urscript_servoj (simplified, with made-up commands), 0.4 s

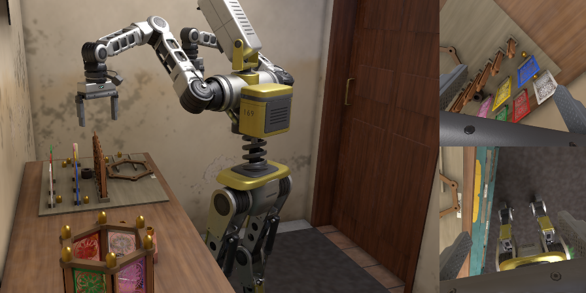R joints 113 13 -80 99 114 -101 89, 341 9 331, 0 0 -100, 0 -100 0, 110. L joints 132 -3 89 115 50 76 79, 203 499 295, 0 0 -100, -11 99 0, 110. Torso joints 469. Base. Camera -1016 1147 633, 68 -67 -30, -69 -72 3
right: servoj([1.9647, 0.2349, -1.4018, 1.7218, 1.9970, -1.7568, 1.5596])
right: rq_move(0)
left: servoj([2.3009, -0.0554, 1.5598, 2.0134, 0.8732, 1.3270, 1.3770])
left: rq_move(0)
set_torso([0.469])
set_base([0.000, 0.000, 0.0000])

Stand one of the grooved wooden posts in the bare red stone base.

right: servoj([1.9652, 0.2342, -1.4016, 1.7206, 1.9972, -1.7571, 1.5594])
left: servoj([2.2759, -0.0433, 1.5943, 2.0474, 0.9162, 1.2823, 1.3527])
set_base([0.000, 0.000, -0.0005])
